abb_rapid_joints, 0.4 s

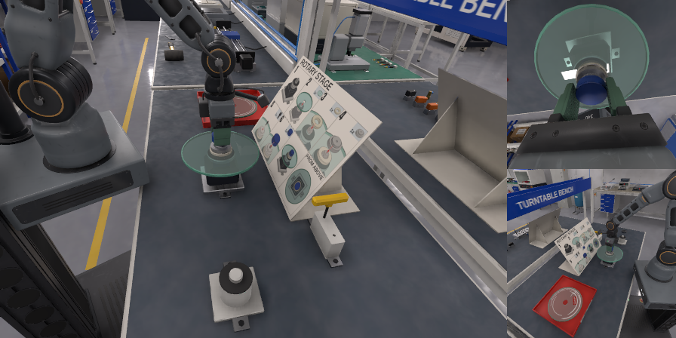R joints 31 10 128 0 42 -7, 352 -176 149, 0 0 -100, -40 -92 0, 45. Torso joints 557. Base. Camera 51 -678 511, 50 60 -63, 80 -60 6
MoveAbsJ [31.0,9.7,128.4,-0.2,41.5,-7.2], vmax, fine, tool0;
g_MoveTo 45.1;
Set_torso [557.1];
Set_base [0.0,0.0,0.0];

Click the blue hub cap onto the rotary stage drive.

MoveAbsJ [31.1,10.2,128.8,-0.2,40.7,-7.3], vmax, fine, tool0;
g_MoveTo 35.2;
